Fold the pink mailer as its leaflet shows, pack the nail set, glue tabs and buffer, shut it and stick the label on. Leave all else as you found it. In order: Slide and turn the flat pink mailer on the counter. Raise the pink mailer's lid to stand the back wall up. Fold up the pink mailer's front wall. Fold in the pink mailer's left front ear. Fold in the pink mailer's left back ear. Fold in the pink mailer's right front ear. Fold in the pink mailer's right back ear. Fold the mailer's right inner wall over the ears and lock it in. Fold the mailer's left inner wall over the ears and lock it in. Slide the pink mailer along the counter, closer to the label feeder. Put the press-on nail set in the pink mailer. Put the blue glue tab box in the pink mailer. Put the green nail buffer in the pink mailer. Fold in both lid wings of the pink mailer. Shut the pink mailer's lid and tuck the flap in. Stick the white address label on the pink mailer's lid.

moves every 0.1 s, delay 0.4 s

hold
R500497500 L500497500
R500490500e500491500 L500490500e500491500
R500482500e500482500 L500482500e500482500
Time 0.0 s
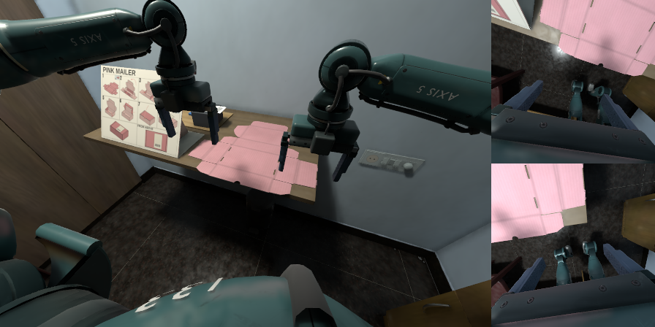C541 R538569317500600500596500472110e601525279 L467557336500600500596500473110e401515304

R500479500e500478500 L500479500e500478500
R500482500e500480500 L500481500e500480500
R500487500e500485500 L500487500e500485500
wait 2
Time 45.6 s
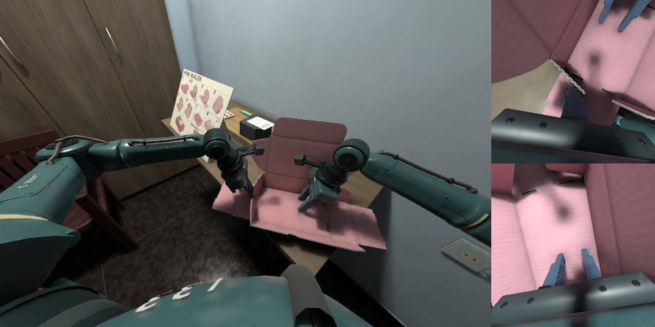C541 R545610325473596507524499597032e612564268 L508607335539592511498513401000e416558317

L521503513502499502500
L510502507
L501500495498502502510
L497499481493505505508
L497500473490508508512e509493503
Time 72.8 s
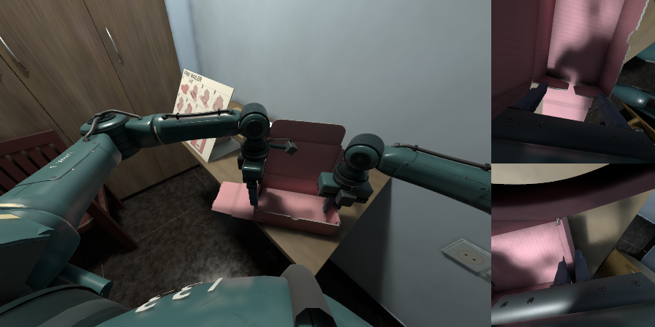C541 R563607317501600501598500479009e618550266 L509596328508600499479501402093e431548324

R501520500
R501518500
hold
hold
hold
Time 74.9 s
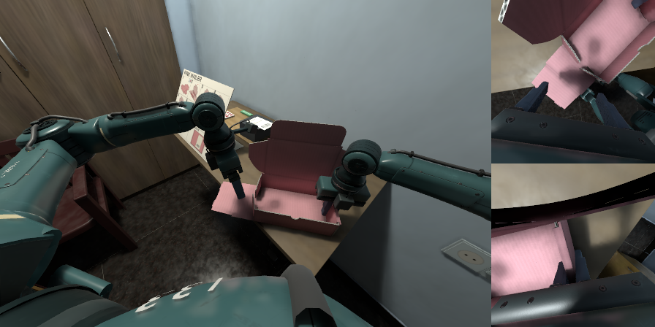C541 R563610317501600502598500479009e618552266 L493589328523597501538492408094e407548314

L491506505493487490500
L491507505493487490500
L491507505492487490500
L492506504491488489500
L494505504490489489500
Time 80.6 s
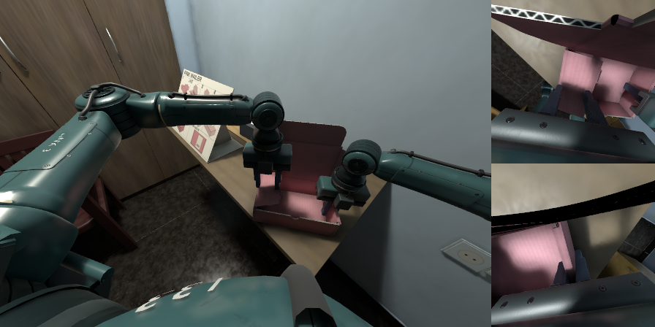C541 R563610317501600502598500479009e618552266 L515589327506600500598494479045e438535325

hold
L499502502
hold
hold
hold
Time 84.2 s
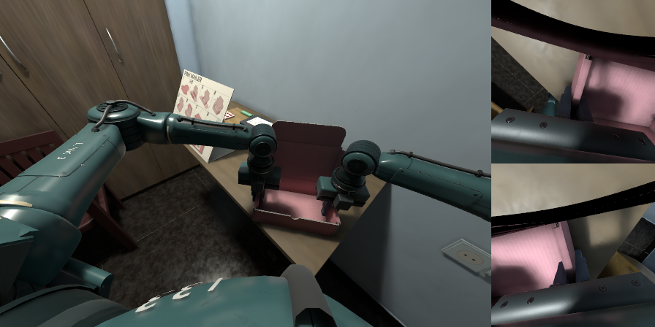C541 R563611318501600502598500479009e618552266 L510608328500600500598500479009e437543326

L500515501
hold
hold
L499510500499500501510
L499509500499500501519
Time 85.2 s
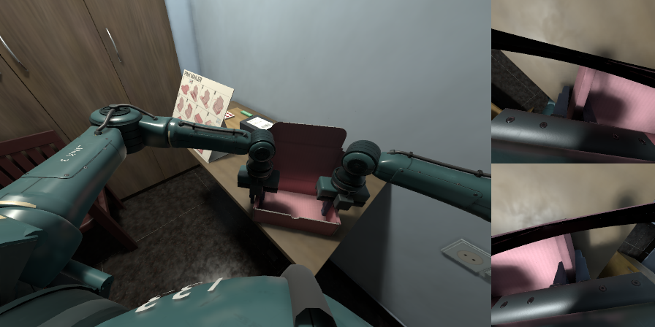C541 R564611318501600502598500479009e618552266 L509611329499600501598501480024e437544326

R500507499 L505480499499501499505
R501505499 L502469501
R501503499 L500468501e497480499
R501501499e500496501 L500469500
R501499500e500495501 L500471500
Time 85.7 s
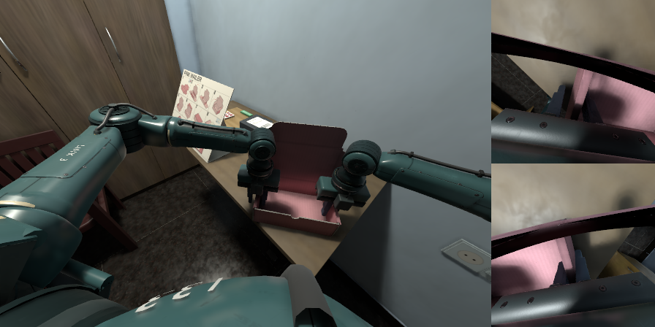C541 R563611317500600502598500479009e617552265 L510607328500600500598500479033e436543325

R502499503499503501500 L500482500
R503499507499506500500 L500495500500500500503
R504499511500509500500
R506500514500511500500
R507500516500513500500
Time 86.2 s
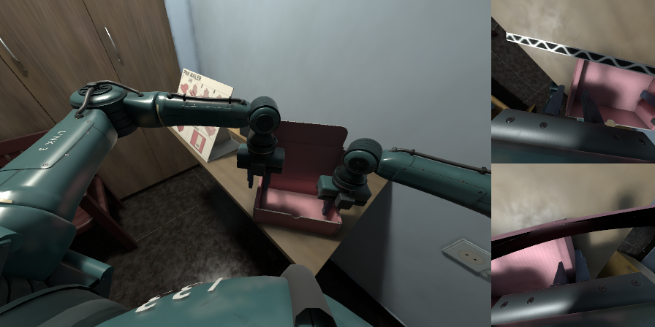C541 R564610317500600501597500478009e617551265 L510591328500600500598500479033e435533324

R507500518500514501500
R506500520501515500500
R505501521501516500500 L500500501500499500503
R505500522500516500500 L499498507500497500500
R505500522500516500500 L499496514500495500506
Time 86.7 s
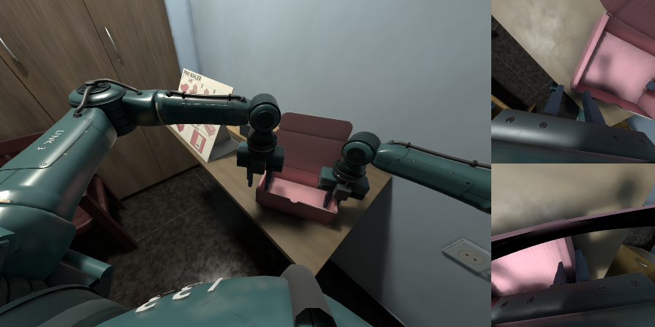C541 R567609325500600500590500457009e615551268 L510591328500600500598500479036e435533324

R504500522501515500500 L498495517500494500500
R503501521501514500500 L498495517500494500504
R502501520500513500500 L498495517500494500500
R501500518500512500500 L498495517500494500504
R501500515500510500500e490496508 L498495517500494500500
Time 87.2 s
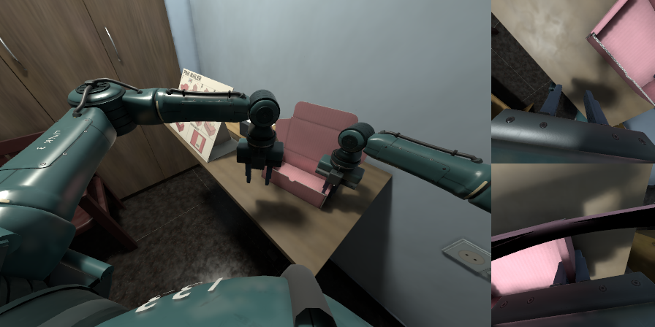C541 R569609337500600500574500432009e609551273 L509590333500600500599500486042e435533324

R501500511500507500500 L499495516500494500500
R501500506501504500500 L499497510501496500500
R500501502501501500510
R500500500500500500505
hold
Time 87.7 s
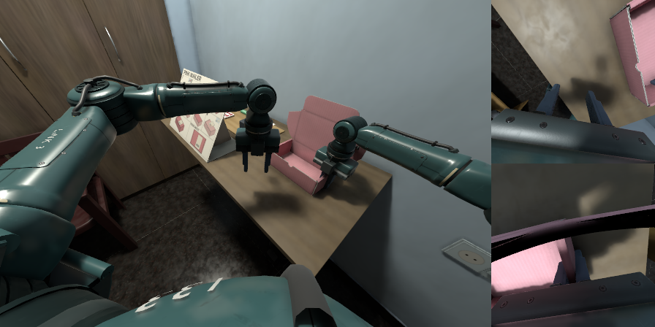C541 R570610346500600500559500419009e603551279 L508587342500600500600500497050e436532324

hold
hold
hold
R500501500500500500514
hold
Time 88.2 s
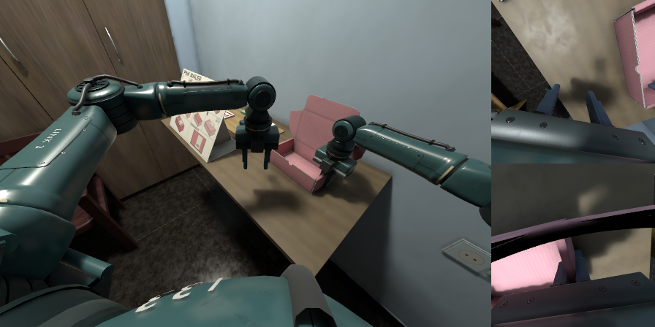C541 R570610346500600500557500418014e603551279 L508587343500600501600500498050e436532324

hold
hold
hold
hold
R500496500
R500477500
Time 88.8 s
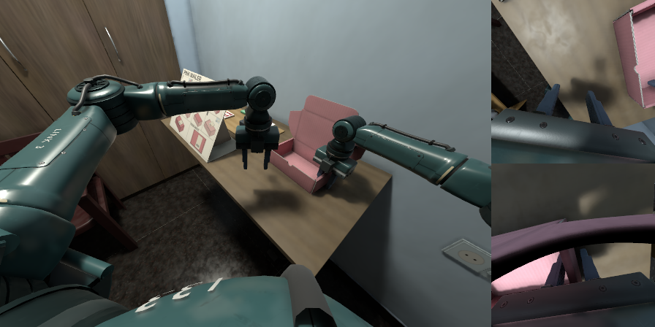C541 R570610346500600500557500418028e603551279 L508587343500600501600500498050e436532324

R501458499500499500504
R503455496500497500500
R508462491500493500500
R514477484500488500500
R517491479500484500500e522494481
R519498476500482500500
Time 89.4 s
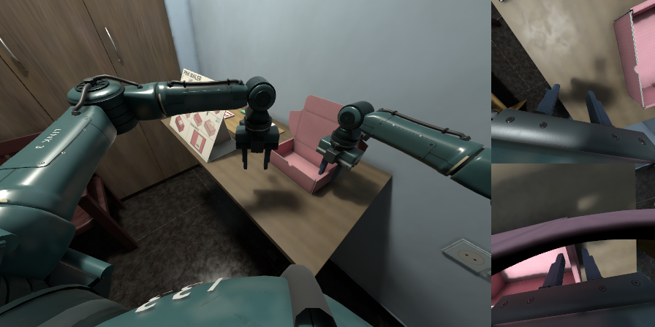C541 R571596345500600500559500419032e605545278 L508587343500600501600500498050e436532324

R520498476500482500500
R520497476500482500500
R520498477500482500500
R519498477500481500500
R519498476499481500500
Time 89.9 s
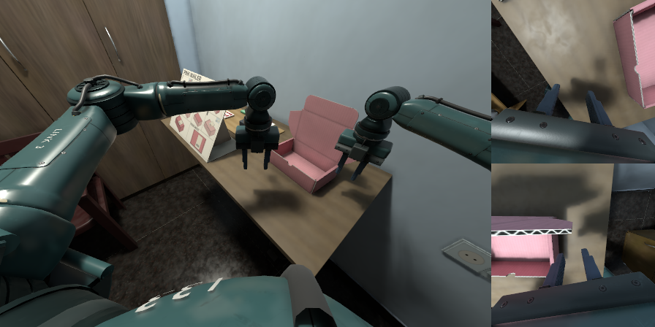C541 R580589334500600501580500440032e616542268 L508587343500600501600500498050e436532324

R520498476499482499500
R520498476500482499500
R519498476500482500500
R519498477500482500497
R518498478500483500497e511497475
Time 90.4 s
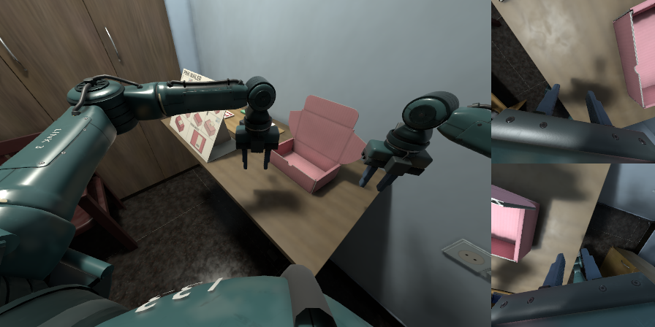C541 R590588321500600501596500471032e625542255 L508587343500600501600500498050e436532324

R516498480500485500500e508496477
R511498487499490500500
R506500494499495500500
R502500498
hold
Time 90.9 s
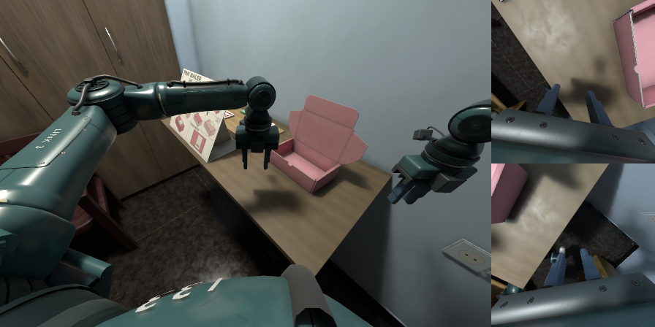C541 R600587309500600501600500503029e631542241 L508587343500600501600500498050e436532324

hold
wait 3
L500499499
hold
R500500499
hold
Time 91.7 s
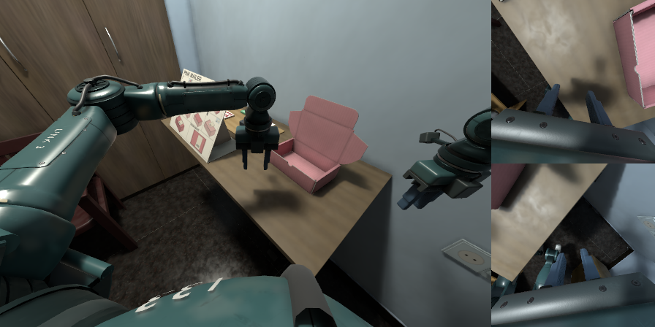C541 R602587307500600500600500507029e632542239 L508587343500600501600500498050e436532324

hold
R500499500
R500496500 L500496500
R500490500e500490500 L500490500e500491500
R499483500e500481500 L500483500e500483500
R499477500e500477500 L500477499e500478500
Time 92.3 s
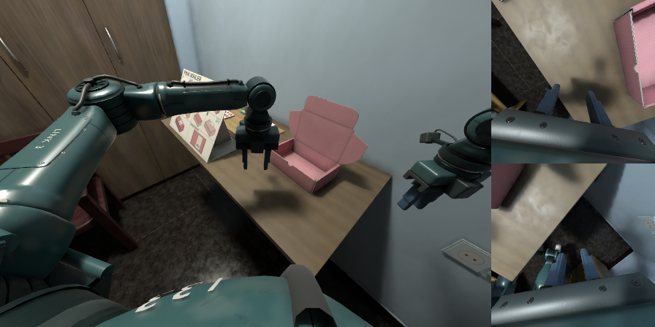C541 R602587307500600500600500507029e632542239 L508587343500600501600500498050e436532324

R500475500e500478501 L500475499e500477500
R500476501e500478500 L500475500e500477500
R500477500e500477500 L500476500e500477500
R500477500e500477500 L500477500e500477500
R500477500e500477500 L500477500e500477500
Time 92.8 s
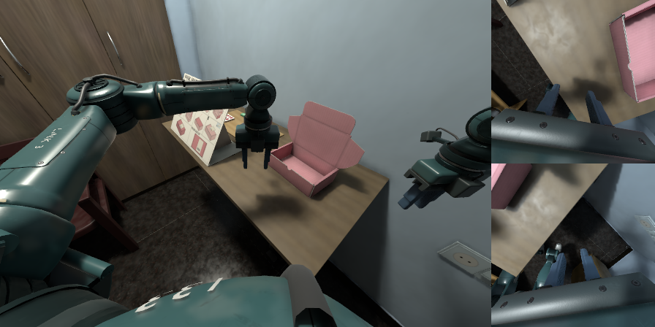C541 R602585307500600500600500507029e632540239 L508585342500600501600500498050e436531324

R500478500e500478500 L500478500e500477500
R500479500e500478499 L500479500e500478500
R500479500e500479499 L500480500e500479500
R501480500e500480499 L500480500e500480500
R501482500e500481499 L500482500e500481500
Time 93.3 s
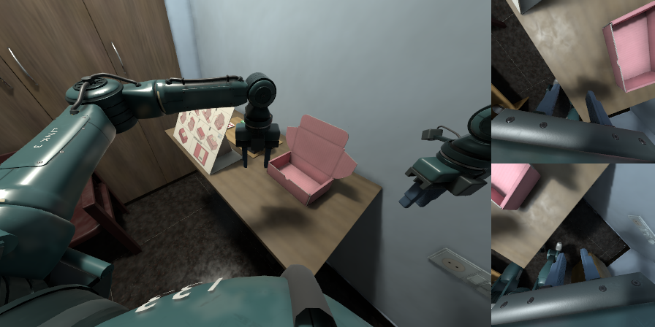C541 R602585307500600500600500507029e632540239 L508585342500600501600500498050e436530324

R500487500e500483499 L500486500e500483500
R500494500e500489499 Le499490500
hold
R500500500
hold
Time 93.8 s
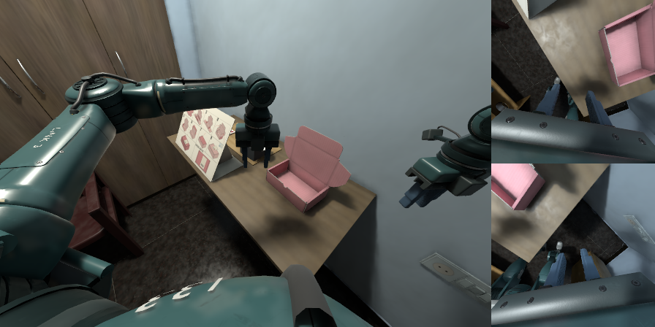C541 R602585307500600500600500507029e632540239 L508585342500600501600500498050e436531324

hold
L500499500
B500501499
B500503497
B501506494
B502509492
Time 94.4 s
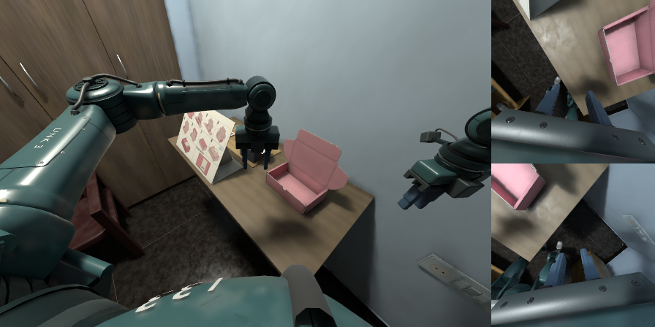C541 R602586307500600500600500507029e632541239 L508586342500600501600500498050e436532324

B502511489
B502513487
B503515484
B503518482
B504521480
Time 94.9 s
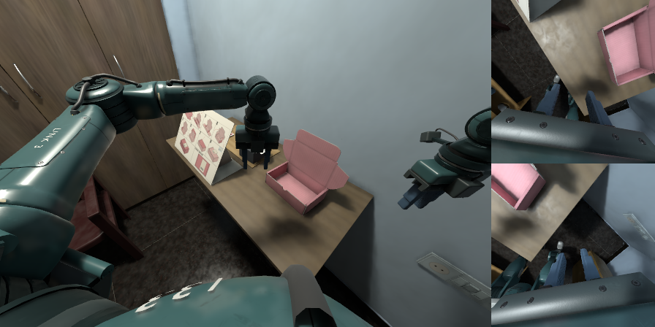C541 R602586307500600500600500507029e632541239 L508586342500600501600500498050e436532324

B504523478
B505524476
B505526474
B505528472
B506530470
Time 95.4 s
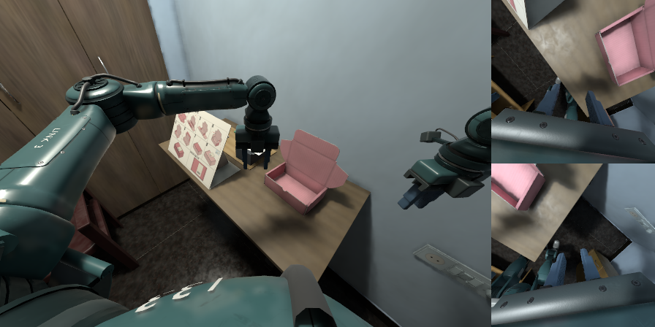C541 R602586307500600500600500507029e632541239 L508586342500600501600500498050e436532324

B506532468
B507533467
B507534466
B507536464
B507537463
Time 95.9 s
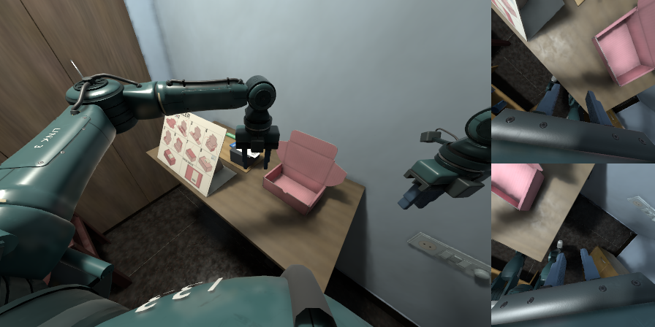C541 R602586307500600500600500507029e632541239 L508586342500600501600500498050e436532324

B508538462
B508538462
B508539461
B508539461
B508540460
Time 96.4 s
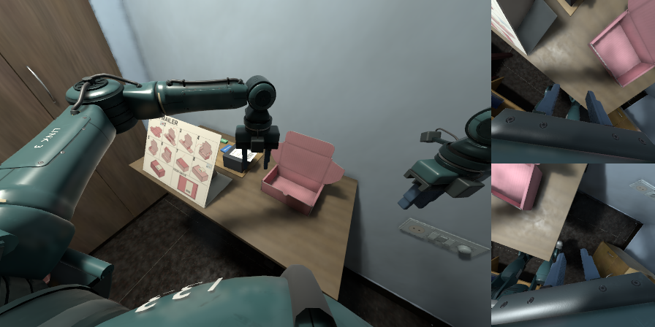C541 R602586307500600500600500507029e632541239 L508586342500600501600500498050e436532324

B508540460
B508540461
B508539461
B508539461
B508539461
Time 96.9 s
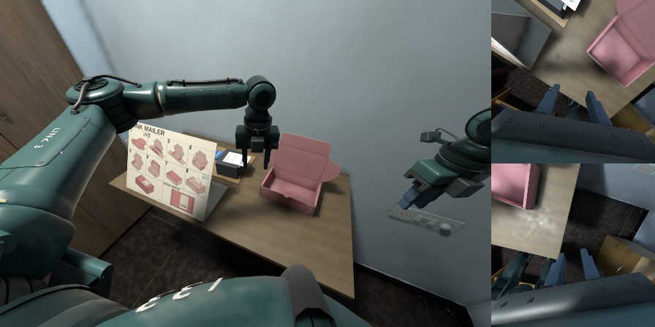C541 R602586307500600500600500507029e632541239 L508586342500600501600500498050e436532324

B507538462
B507537463
B507536465
B507534466
B507533467
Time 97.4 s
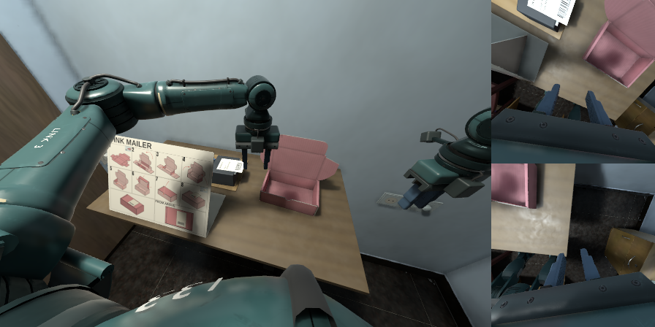C541 R602586307500600500600500507029e632541239 L508586342500600501600500498050e436532324

B507532468
B506531469
B505529471
B505526473
B505524476
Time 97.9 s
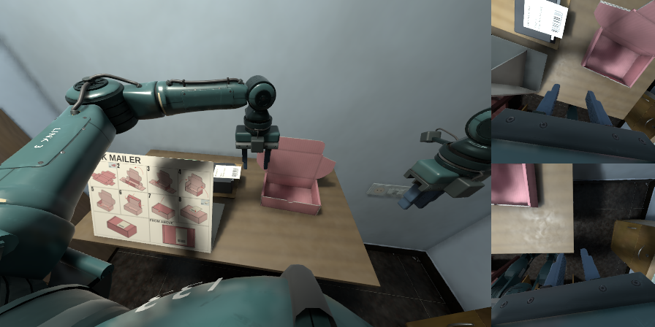C541 R602586307500600500600500507029e632541239 L508586342500600501600500498050e436532324

B504523478
B504521479
B503518481
B503516484
B502514487
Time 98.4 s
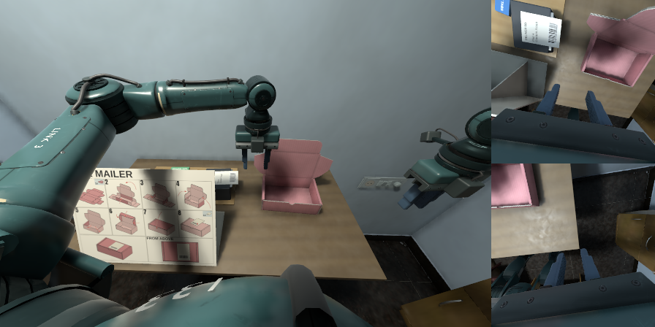C541 R602586307500600500600500507029e632541239 L508586342500600501600500498050e435532324

B502511489
B502509491
B501506494
B500503497
hold
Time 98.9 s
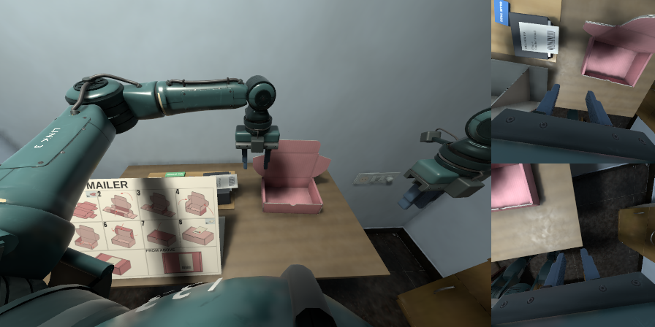C541 R602586307500600500600500507029e632541239 L508586342500600501600500498050e436532324

hold
hold
hold
hold
hold
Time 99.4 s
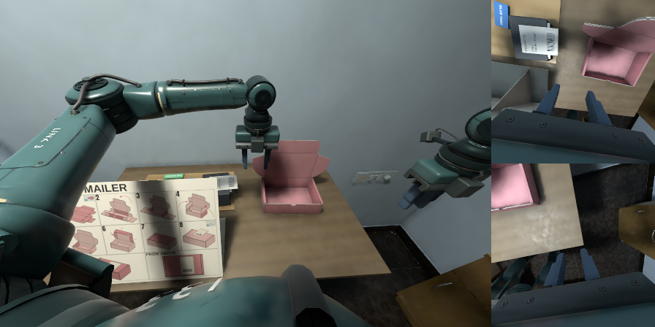C541 R602586307500600500600500507029e632541239 L508586342500600501600500498050e436532324

Le501491499
Le503478497
Le503472495
Le505469493
Le507470492
Le508471491
Le510472491
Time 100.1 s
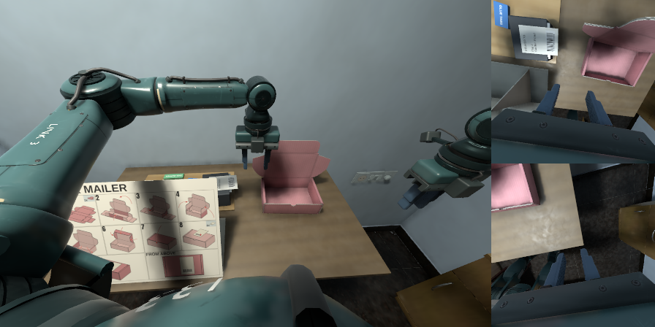C541 R602586307500600500600500507029e632541239 L508586342500600501600500498050e436524323

Le512472490
Le513474489
Le511482491
hold
hold
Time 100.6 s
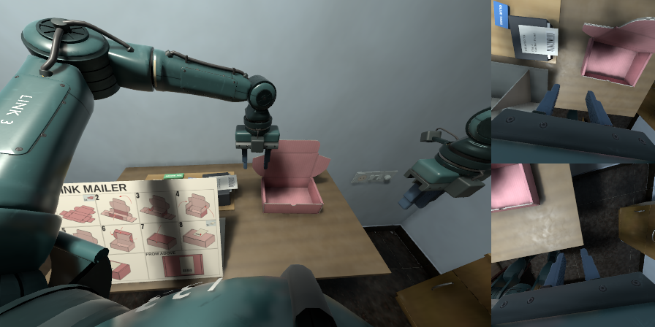C541 R602586307500600500600500507029e632541239 L508586342500600500600500498050e441509318

hold
L491516512500503500511e491518509
L482532524500507500522e485533515
L477540530500508500500e485536514
L477538529500508500523e485536511
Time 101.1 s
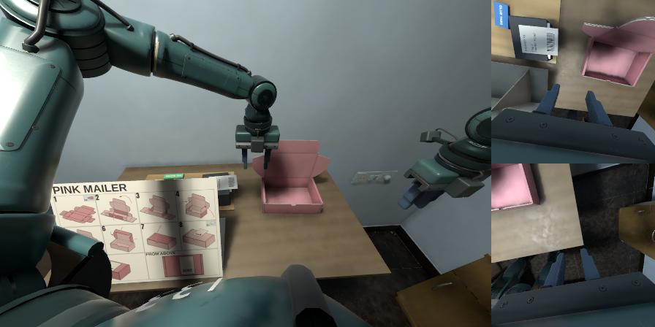C541 R602586307500600500600500507029e632541239 L508586342500600500600500498050e444504316

L474535526500510500500e483534508
L470532524501512500509e482527504
L463525519501514500500e478518500
L457516512501516500500e471509495
L455507505500518500500e464508491
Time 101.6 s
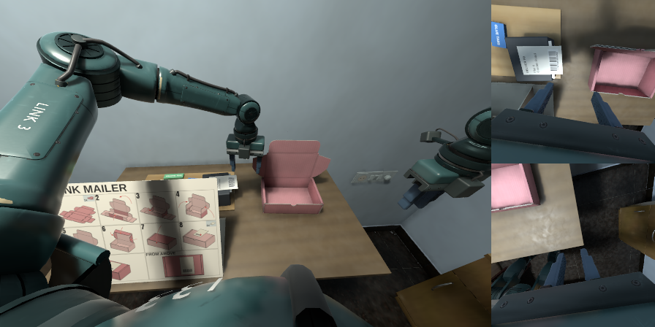C541 R602586307500600500600500507029e632541239 L498603355500600500599500485082e436522322

L455502501500518500500e462510489
L455500500500518500500
L455499500500518500500
L455499500500518500500
L455500499500519500500
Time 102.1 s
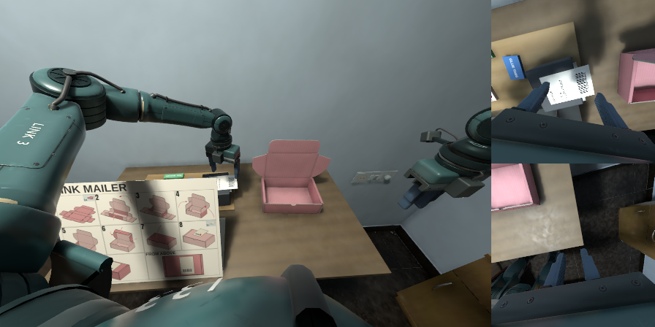C541 R602586307500600500600500507029e632541239 L476612362500600500590500457086e419529319

L455500499500519500500
L455500499500518501500
L455501497500518501500
L455501497500518500500
L455501496500518500500
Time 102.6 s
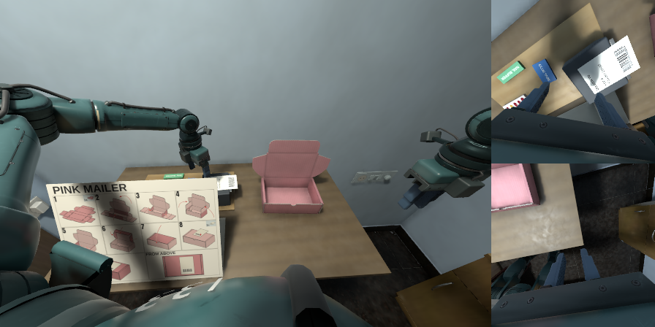C541 R602586307500600500600500507029e632541239 L451613361501600500570500429086e401532309

L455501496500518500500
L455500497500518500500
L455501497500518501500
L455503496500519501500
L457506496500518500500
